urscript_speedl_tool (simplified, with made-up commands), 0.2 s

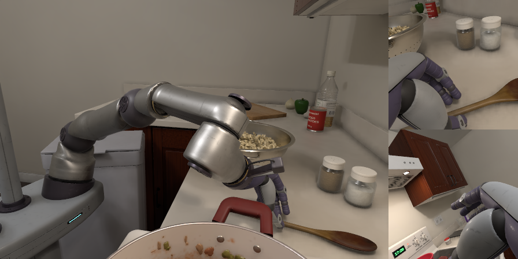R -348 29 330, 92 21 -34, -21 -46 -86, 106, tips 16 -12 136, 28 115 137, 6 116 138, -18 116 134. L 189 329 467, 45 89 -10, -41 10 -91, 26, tips 16 -31 136, 24 -73 138, 5 -73 138, -11 -30 88. Camera 342, 1 29 96, 100 -2 0

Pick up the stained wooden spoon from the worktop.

right: speedl(in_tool([0.000, 0.000, 0.000, 0.00, 0.00, 0.00]), a=5)
right: rq_move(0)
right: set_thumb([0.000, 0.000, 0.000])
right: set_index([0.000, 0.000, 0.000])
right: set_middle([0.000, 0.000, 0.000])
right: set_ring([0.000, 0.000, 0.000])
left: speedl(in_tool([-0.010, 0.002, 0.020, 0.00, 0.00, 0.00]), a=5)
left: rq_move(192)
left: set_thumb([0.000, 0.000, 0.000])
left: set_index([0.000, 0.000, 0.000])
left: set_middle([0.000, 0.000, 0.000])
left: set_ring([0.000, 0.000, 0.000])
